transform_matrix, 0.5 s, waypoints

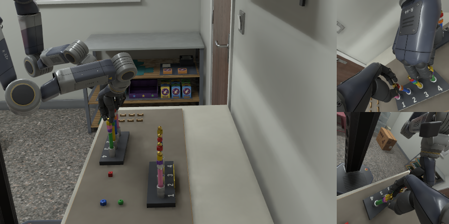R 413 -82 937, 0 0 -100, -56 83 1, 13, tips 15 33 124, 24 61 125, 6 61 125, -10 40 66, -22 40 59. L 413 29 937, 0 0 -100, -100 -8 0, 12, tips 15 -33 124, 24 -61 125, 6 -61 125, -10 -40 66, -21 -39 60. Base. Camera 631 -1271 1462, -1 92 -39, 100 0 -3
right matrix: -0.831 -0.556 -0.004 0.413 -0.556 0.831 0.004 -0.082 0.001 0.005 -1.000 0.937; gripper: 0.013; thumb: 0.015 0.033 0.124; index: 0.024 0.061 0.125; middle: 0.006 0.061 0.125; ring: -0.010 0.040 0.066; little: -0.022 0.040 0.059
left matrix: 0.077 -0.997 0.001 0.413 -0.997 -0.077 -0.002 0.029 0.002 -0.001 -1.000 0.937; gripper: 0.012; thumb: 0.015 -0.033 0.124; index: 0.024 -0.061 0.125; middle: 0.006 -0.061 0.125; ring: -0.010 -0.040 0.066; little: -0.021 -0.039 0.060
base: 0.000 0.000 0.000

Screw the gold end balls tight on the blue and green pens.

right matrix: -0.985 -0.173 -0.006 0.411 -0.173 0.985 0.001 -0.082 0.005 0.002 -1.000 0.937; gripper: 0.008; thumb: 0.015 0.034 0.124; index: 0.024 0.052 0.125; middle: 0.006 0.060 0.125
left matrix: -0.329 -0.944 -0.003 0.413 -0.944 0.329 0.000 0.029 0.001 0.003 -1.000 0.937; gripper: 0.005; thumb: 0.015 -0.037 0.124; index: 0.023 -0.058 0.125; middle: 0.006 -0.057 0.125
